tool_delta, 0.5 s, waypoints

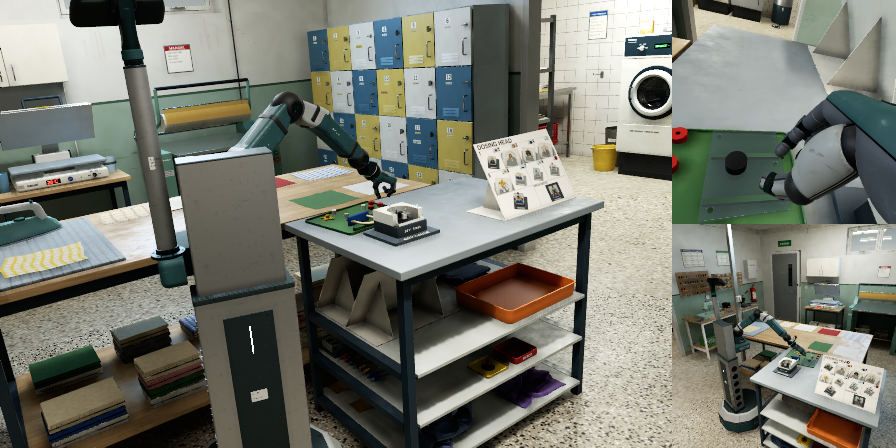R 140 528 2053, -8 88 46, 98 -2 21, 12, tips 15 28 124, 16 66 126, 6 43 74. Base. Camera 624, -2 29 96, 100 8 0

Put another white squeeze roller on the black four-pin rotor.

R611458605506519495500t500500500i500500500m500500500 B500500500
